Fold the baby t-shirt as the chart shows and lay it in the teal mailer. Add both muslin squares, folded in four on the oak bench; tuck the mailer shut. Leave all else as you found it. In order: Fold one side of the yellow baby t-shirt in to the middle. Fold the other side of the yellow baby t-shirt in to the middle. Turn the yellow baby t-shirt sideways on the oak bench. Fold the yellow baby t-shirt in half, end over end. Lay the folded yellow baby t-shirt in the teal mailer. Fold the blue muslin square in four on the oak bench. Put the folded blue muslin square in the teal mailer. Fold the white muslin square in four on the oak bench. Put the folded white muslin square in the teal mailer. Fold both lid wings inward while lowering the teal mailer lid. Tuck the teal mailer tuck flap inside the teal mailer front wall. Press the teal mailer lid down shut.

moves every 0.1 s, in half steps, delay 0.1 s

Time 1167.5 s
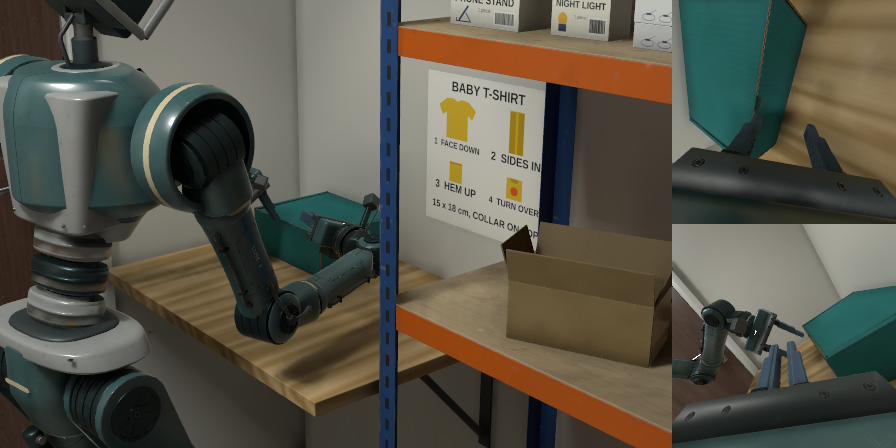C518 R485646723446492584576537553010e469652617 L463663752543585531431553450059e371643718

L491500494
L491500494
L491500494
L491500492
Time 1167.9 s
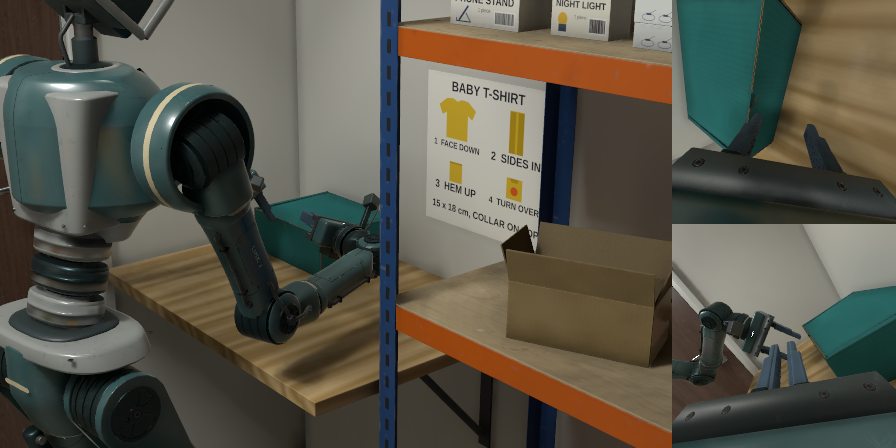C518 R485646723446492584576537553010e469652617 L461663751543585531431553450059e369643718

L491500492
L491500494
L493500495
L495500495
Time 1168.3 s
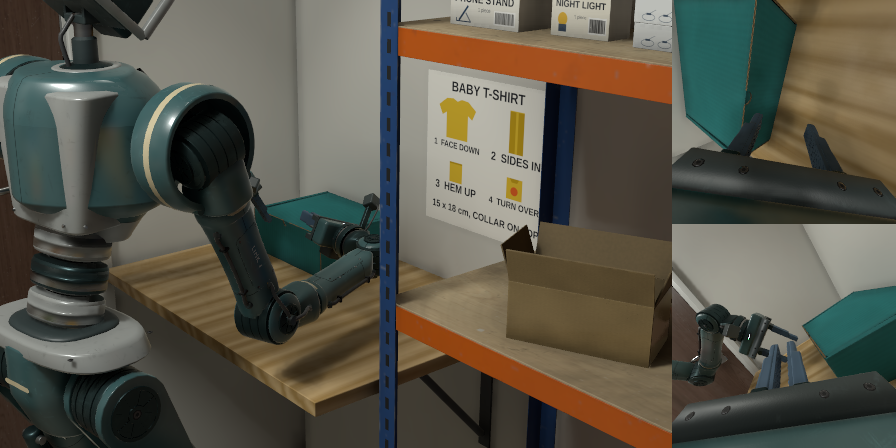C518 R485646723446492584576537553010e469652617 L459663750543585531431553450059e367644717

hold
hold
hold
R499498496497500504540 L500486500498496498500
R498494489495500505540 L500470498497490493500
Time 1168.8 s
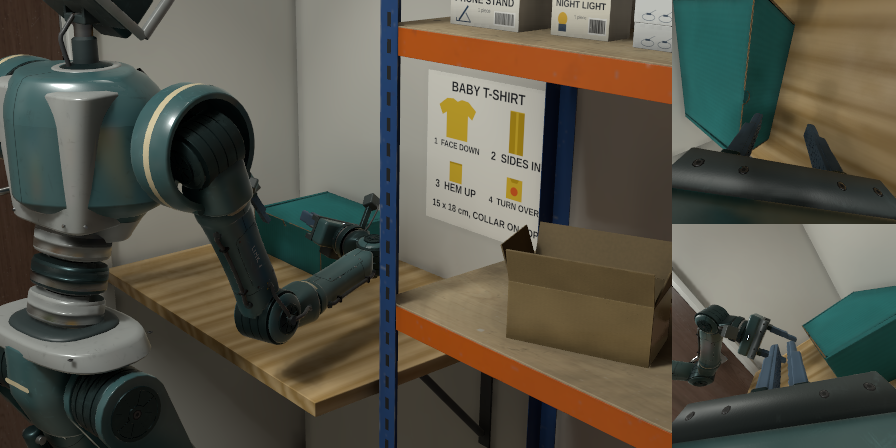C518 R485646723446492584576538553010e469652617 L459663749543585531431553450059e367644717

R495492485494502509540 L503456496496486489500
R493490482494502511540 L502450498494482487500
R494488480494502511540 L504458501492480488500
R494488480494502511540 L506470501492480488500e521506488
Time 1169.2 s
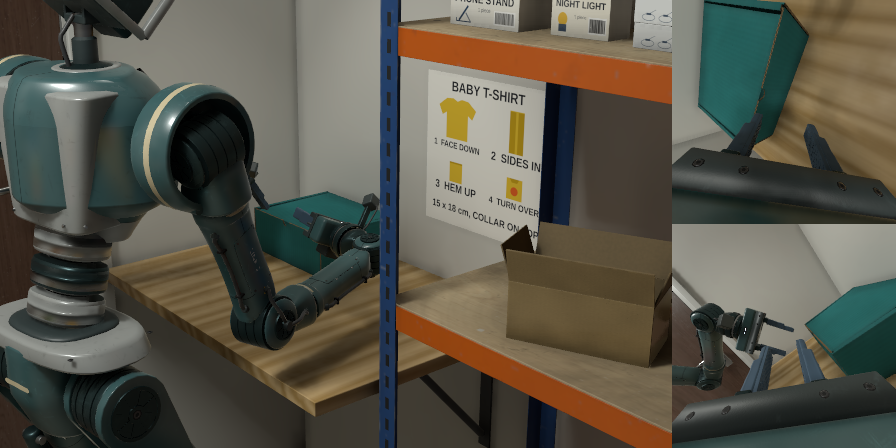C518 R484644720448492585574545550044e467654613 L459653749546583533442556440059e370644717

R494490480494502511540 L510476502492482488500
R494490480494502511540 L513480507490482488500
R493490482493502513540 L520482512490480490500
R493490484493502513535 L524484515490480490500
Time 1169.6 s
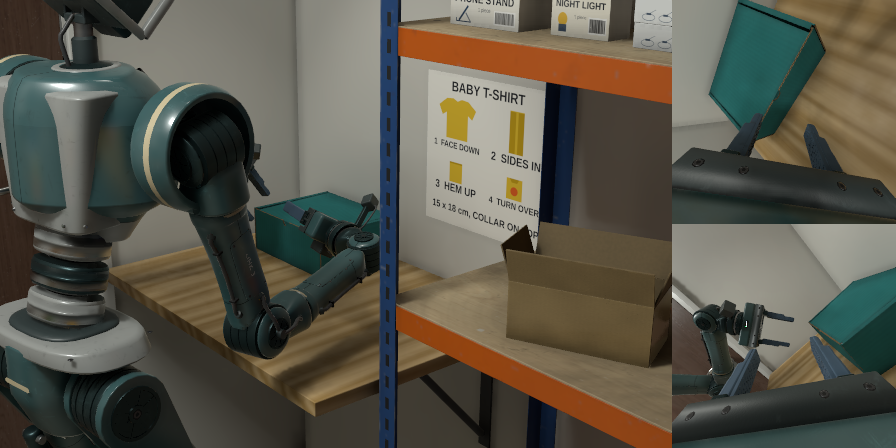C518 R482642715450492586570554546080e464655608 L462648750548581534456555429059e375645715

R491490482494502511500 L527486517490482490500
R491490482494502511500 L529486520490482488500
R491492484494502511500 L530486522490480488500
R491492486494502511500 L534488523490480490500
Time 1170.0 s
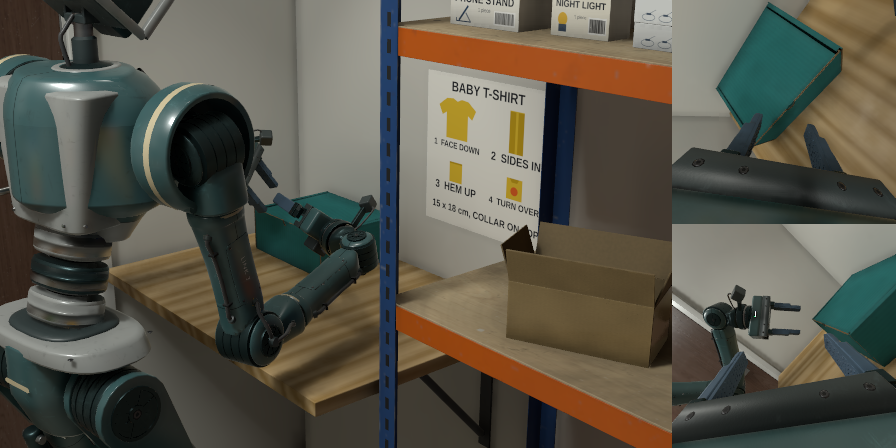C518 R480640712452492587566563542110e462656604 L468645754550580534472552420059e383643714

R491492486493502513500 L536490523490482490500
R492490486495502513500 L536490525490482488500
R491492484496504511500 L534492525490480488500
R491492484496504511500 L534496523492480490500
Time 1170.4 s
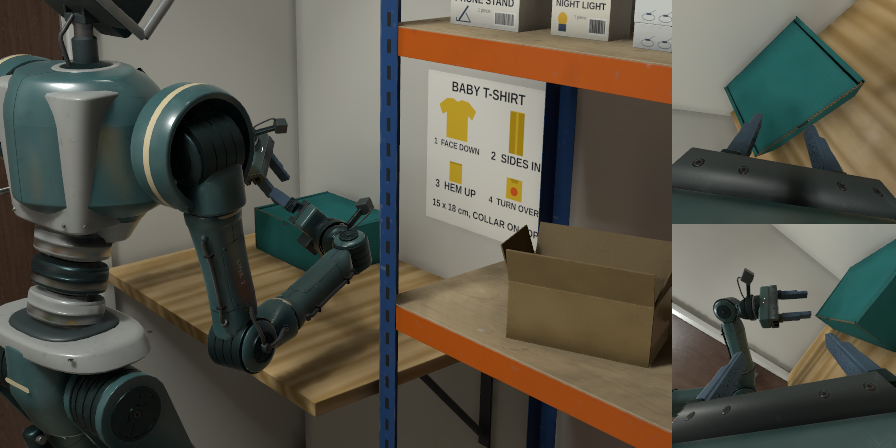C518 R478638709455491589560570538110e459657600 L475643759551578535488547413059e391641714

R491492486494502511500 L533496521492480490500
R492492486495502513500 L531498520490482488500
R491492486495502513500 L529500520490482488500
R491492486496502511500 L528502516488482489500
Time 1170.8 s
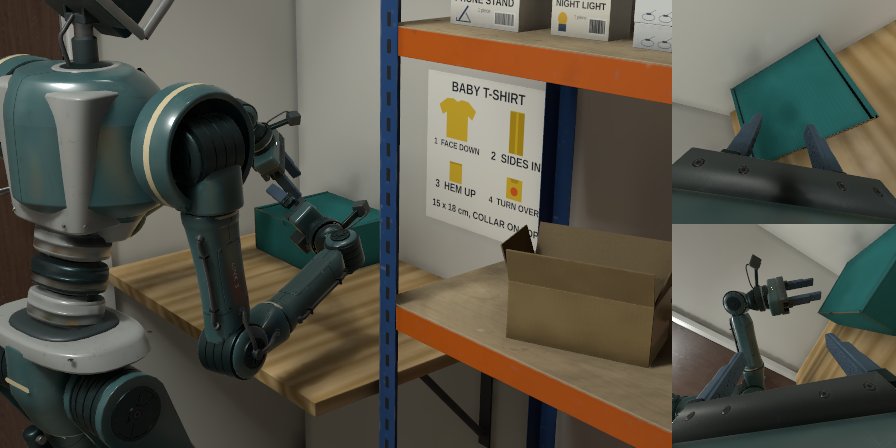C518 R477636705457491590554577533110e455657597 L483642764552577537505541409059e398638713

R491492486494502511500 L528502516488482489500
R490494488494504511500 L526504515488482489500
R490494488496504511500 L528506516490482490500
R490492488495502513500 L528508516490482490500
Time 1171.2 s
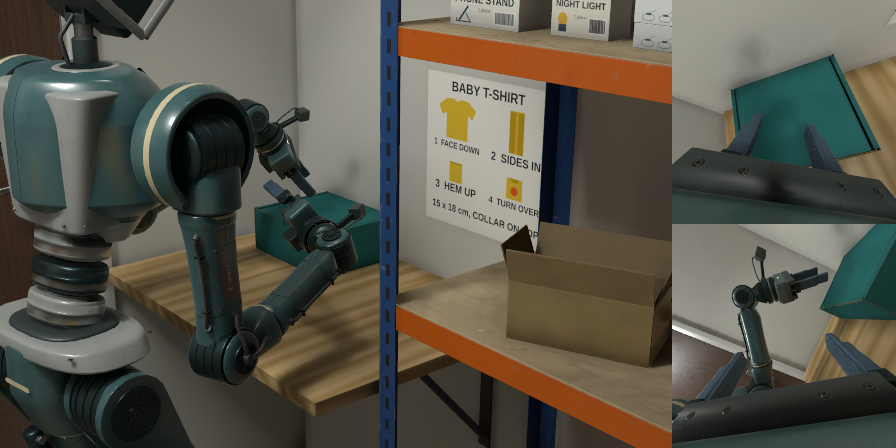C518 R474635702460491591548583529110e452657594 L489643767553576537520531407059e403635712

R491492486495502513500 L528510516488480489500
R490494488496502511500e477500492 L528512516488482489500
R490494488496502511500 L528514514488482489500
R490494488496504511500 L526516515488482489500
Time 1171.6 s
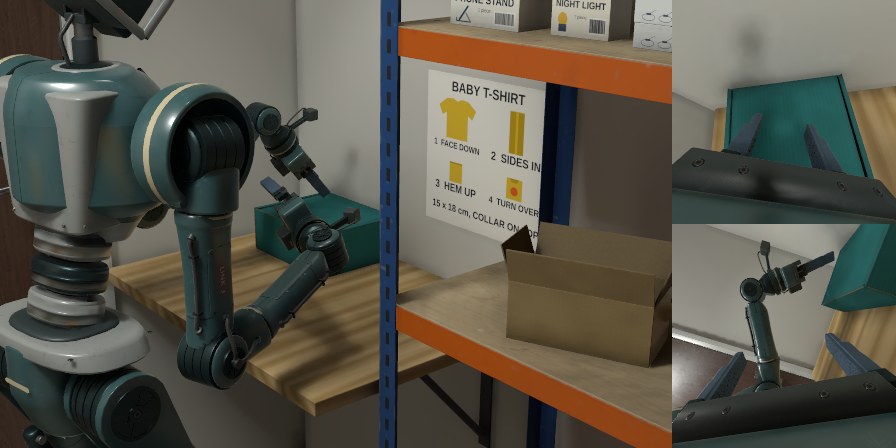C518 R472633700463491592540588525110e448657591 L495645771554576538536520409059e409632711

R490494488493504513500 L526518513488482489500
R488494489493502513500 L528518514490482490500
R488496489496502511500 L528520514489482492500
R490494490496502511500 L526520513487482491500
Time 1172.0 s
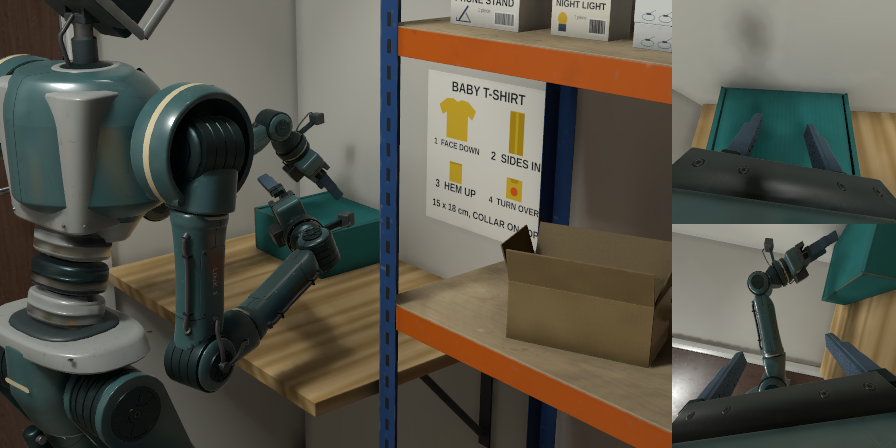C518 R470632697466492594533592520110e444657588 L501649774554575538549509413059e413628711

R491496492496502509500 L522516512489484492500
R493498495497502507500 L517514507493488493500
L509508504
hold
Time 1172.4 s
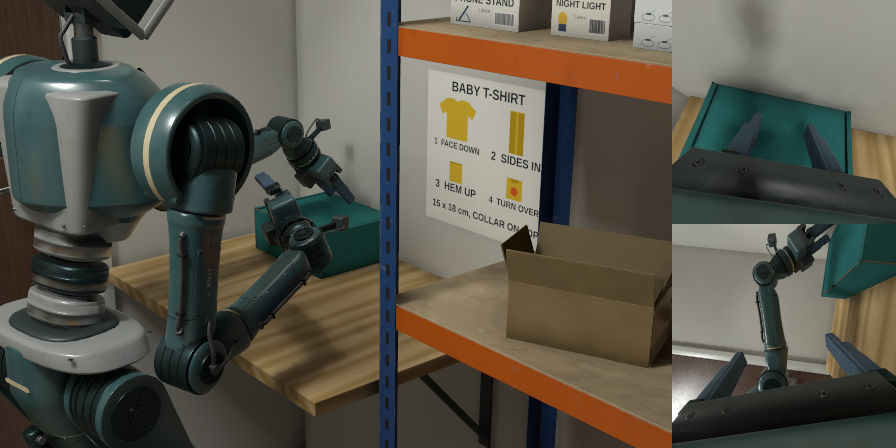C518 R468631695468492594527595517110e442657587 L505653776554575539558500419059e416625711

hold
hold
L500504500
L500506502
L502508502
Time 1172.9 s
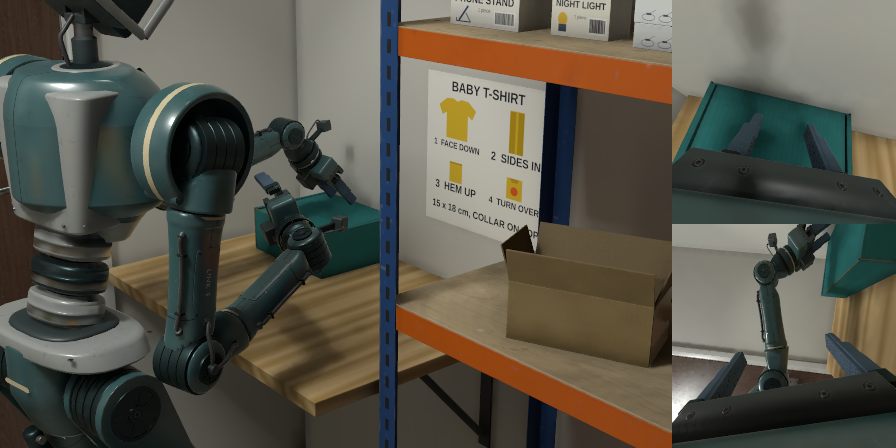C518 R468631695468492594527595517110e442657587 L506653776554575539558500419059e416625711

L502508502
L502510500
L502510500
L502510500
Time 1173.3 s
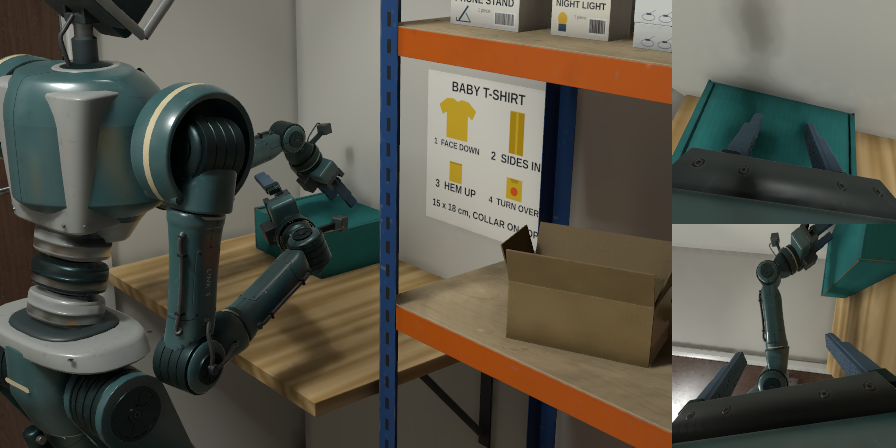C518 R468631695468492594527595517110e442657587 L506655777554575539558500419059e416625711

L502508502
L502510500
L500510500
L500500500
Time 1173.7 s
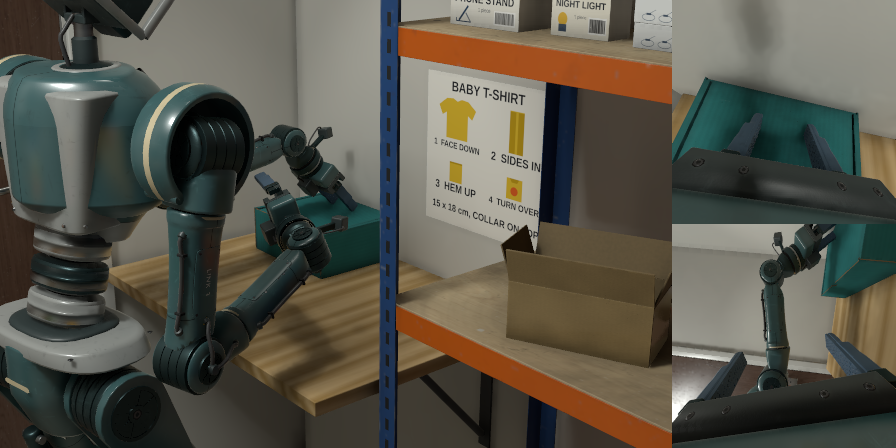C518 R468631695468492594527595517110e442657587 L506657777554574539558500419059e416625711

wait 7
L500502500
L500504500
hold
L498506498
L494506497
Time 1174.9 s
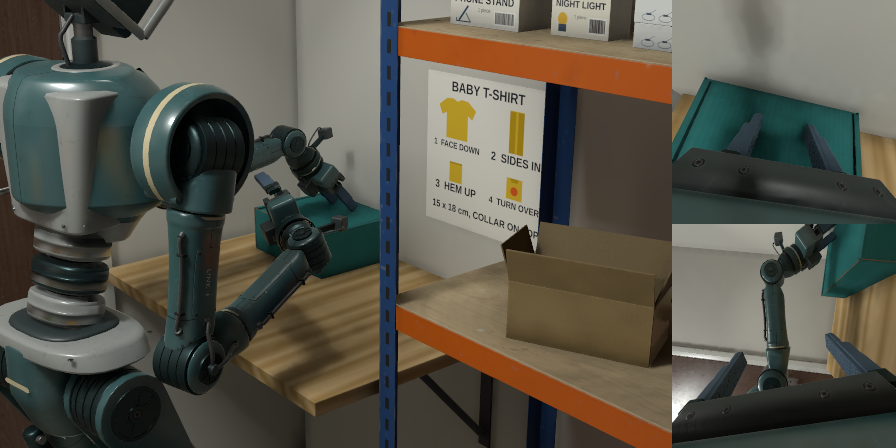C518 R468631695468492594527595517110e442657587 L506657777554574539558500419059e416625711

L491506494
L489506494
L487506493
L487506493
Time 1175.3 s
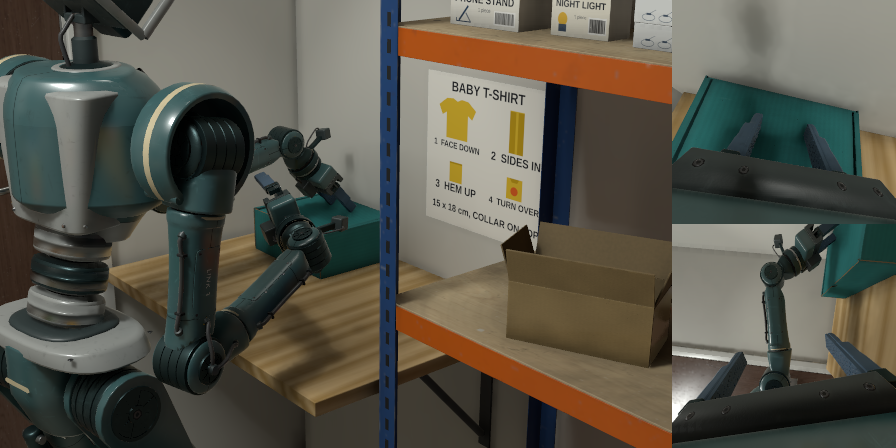C518 R468631695468492594527595517110e442657587 L505657776555574539558500419059e415628710

L487506493
L487506491
L487506491
L487506493
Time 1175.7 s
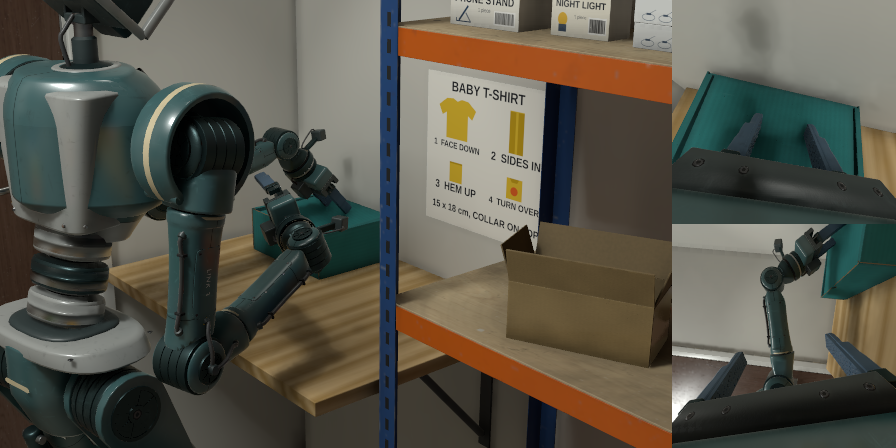C518 R468631695468492594527595517110e442657587 L502657774555574539558500419059e413631708

L487506493
L487506491
L487504491
L487504491
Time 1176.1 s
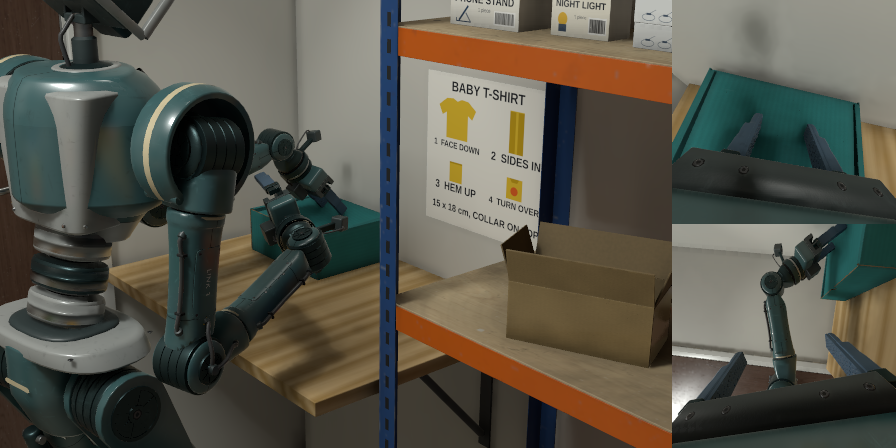C518 R468631695468492594527595517110e442657587 L500657773555574539558500419059e411633707

L489504494
L489504494
L489504494
L491506494
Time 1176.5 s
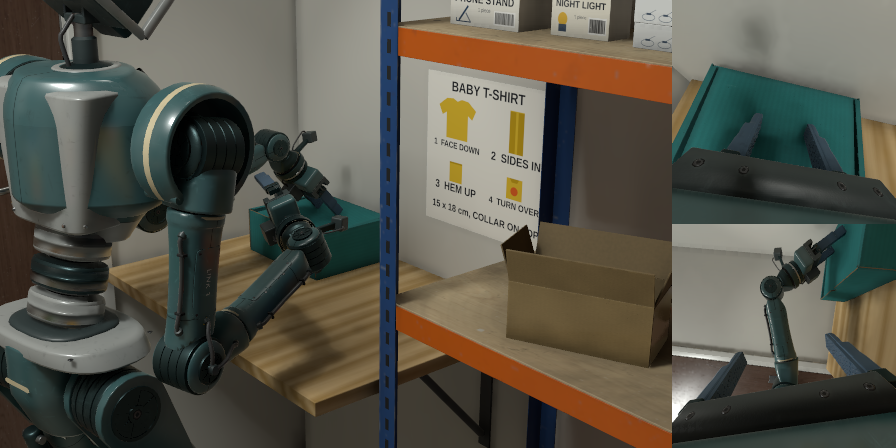C518 R468631695468492594527595517110e442657587 L497657772555574539558500419059e409635706

hold
L496504497
hold
hold
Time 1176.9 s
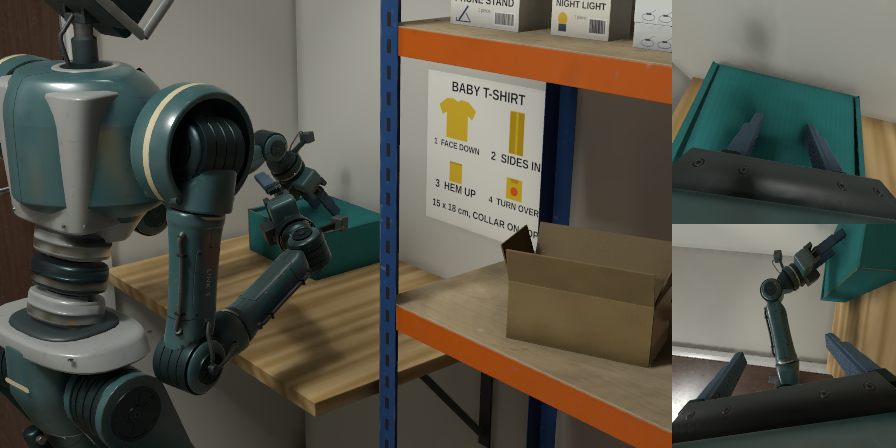C518 R468631695468492594527595517110e442657587 L497657771555574539558500419059e409636705

L500498500500500500540
L498486500498500500540
L496472497498500500540
L493458495500500500538
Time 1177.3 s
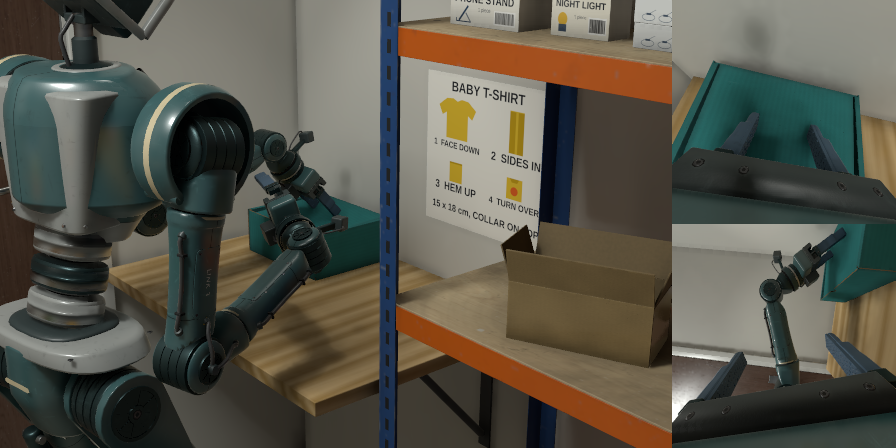C518 R468631695468492594527595517110e442657587 L496656771555574538558500419077e409636706

L487452491502502500500
L478454488504504499500
L465460481506504499500
L456464477506504499500
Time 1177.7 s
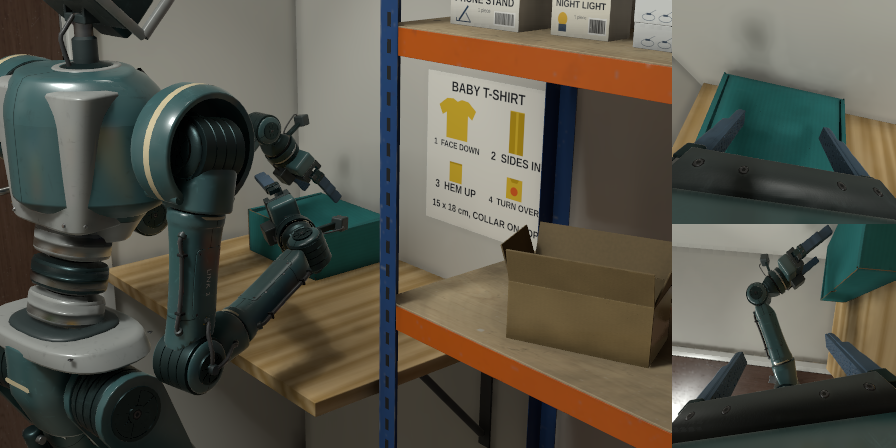C518 R468631695468492594527595517110e442657587 L492646768556573539557501418110e407638705

L450466474506504499500
L448470472506504499500
L449472470507506497500
L453472470509506498500
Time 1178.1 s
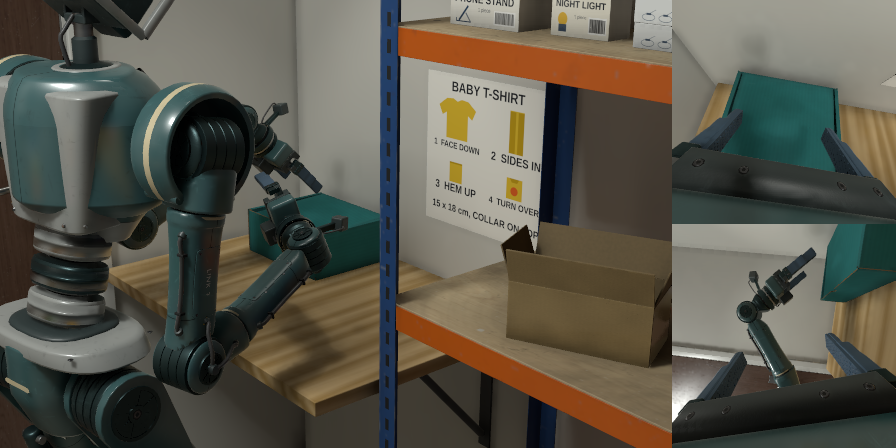C518 R468631695468492594527595517110e442657587 L481638762558571541554505416110e399644702

L455472471513506496500
L457474471513506494500
L455476471513506494500
L455476471513506494500
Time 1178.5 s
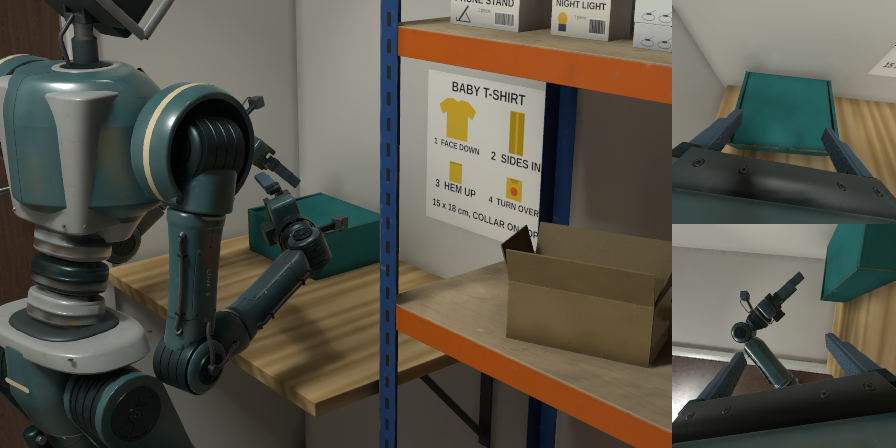C518 R468631695468492594527595517110e442657587 L470632755563564545550511414110e391649698

L455476471513506496500
L453478469513506496500
L455480469513506494500
L462484474511506496500
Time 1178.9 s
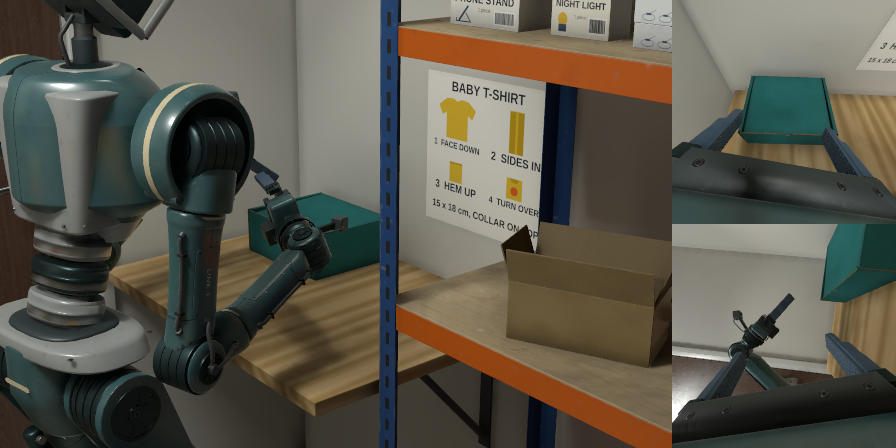C518 R468631695468492594527595517110e442657587 L460628749566558548547518413110e381653695

L471490480509504498500
L486496489
hold
hold
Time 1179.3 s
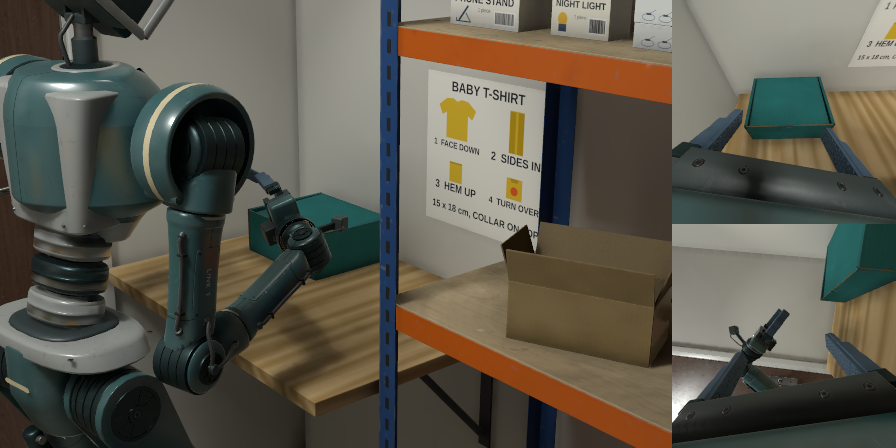C518 R468631695468492594527595517110e442657587 L455626745569554549545521413110e377654693

hold
hold
hold
hold
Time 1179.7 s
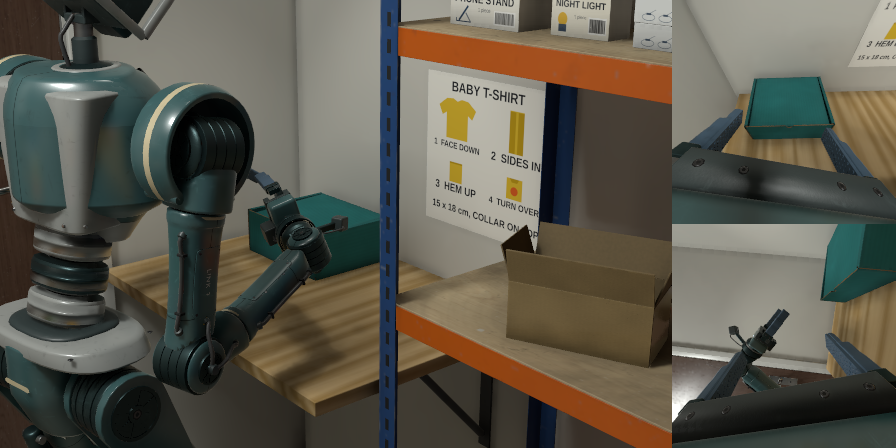C518 R468631695468492594527595517110e442657587 L455626745569554549545521413110e377654693

hold
hold
hold
hold
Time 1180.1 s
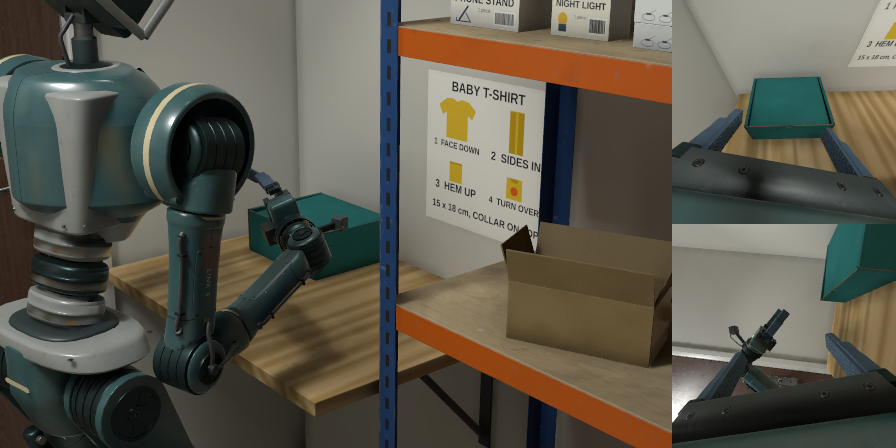C518 R468631695468492594527595517110e442657587 L456626745569554549545521413110e377654693

done
